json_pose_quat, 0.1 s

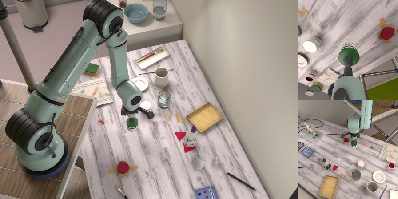R 499 248 134, 0 0 -100, 0 -100 0, 0. Camera 718 -503 1403, -11 57 -82, 98 21 2
{"arm": {"position": [0.499, 0.248, 0.134], "rotation": [0.001, 1.000, 0.000, 0.000], "gripper": 0.000}}

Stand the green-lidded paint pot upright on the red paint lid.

{"arm": {"position": [0.499, 0.195, 0.134], "rotation": [0.002, 1.000, 0.000, -0.001]}}
